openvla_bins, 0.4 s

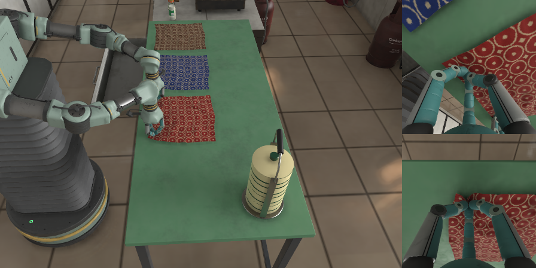R -206 -9 1399, -1 67 74, 45 -66 60, 1, tips 0 -11 146, 9 4 146, -5 3 146. L -218 -158 1536, -1 67 74, 100 -4 5, 3, tips 0 -6 141, 10 -5 143, -10 -6 140. Base. Camera 1847, 1 -67 -74

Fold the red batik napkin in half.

128 128 128 128 128 128 0 128 128 128 124 125 128 130 127 128 128 128 128 128 128 128 30 128 130 129 128 127 129 127 128 129 128 128 128
